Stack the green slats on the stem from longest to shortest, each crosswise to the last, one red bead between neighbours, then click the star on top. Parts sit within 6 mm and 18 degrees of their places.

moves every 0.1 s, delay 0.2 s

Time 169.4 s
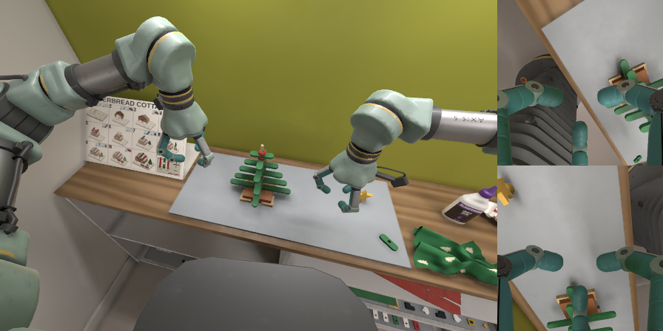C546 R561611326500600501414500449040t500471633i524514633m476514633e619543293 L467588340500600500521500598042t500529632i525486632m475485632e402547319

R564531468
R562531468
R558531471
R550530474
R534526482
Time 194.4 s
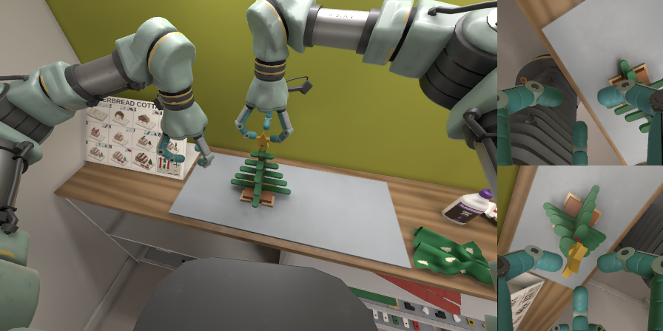C546 R511579351499600499478499403041t500471632i524515632m476514632e571522313 L467588339500600500521500598042t500529632i525486632m475485632e403547319

R560526468
R553527472i501500500
R540520479
R529512484
R517505490
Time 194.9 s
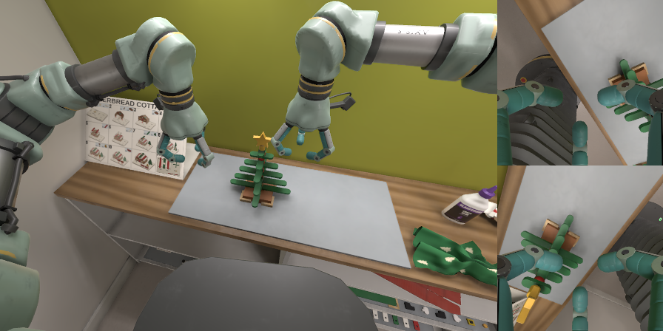C546 R533585340500600500478500403042t500471632i525515632m475514632e594525306 L467588340500600500521500598042t500529632i525486632m475485632e402547319

hold
hold
hold
hold
hold
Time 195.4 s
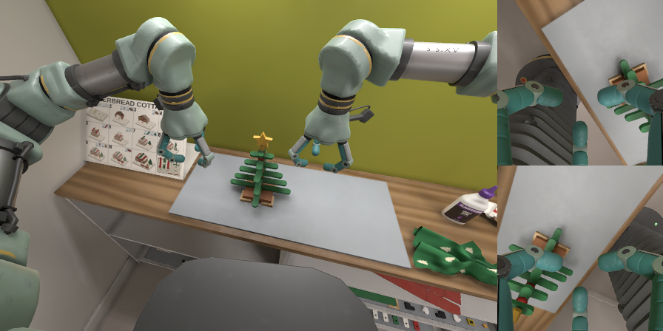C546 R540588336500600500478500403042t500471632i525515632m475514632e602527302 L467588340500600500521500598042t500529632i525486632m475485632e403547319

hold
hold
hold
hold
hold
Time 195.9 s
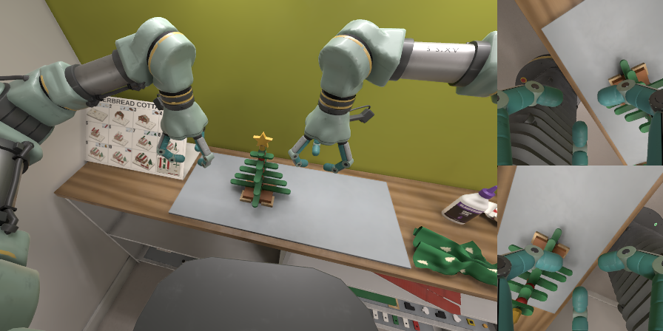C546 R540588336500600500478500403042t500471632i525515632m475514632e602527302 L467588340500600500521500598042t500529632i525486632m475485632e403547319

hold
hold
hold
hold
hold
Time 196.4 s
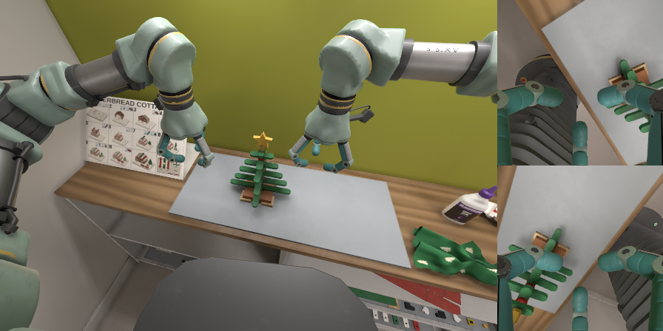C546 R540588336500600500478500403042t500471632i525515632m475514632e602527302 L467588340500600500521500598042t500529632i525486632m475485632e403547319

done
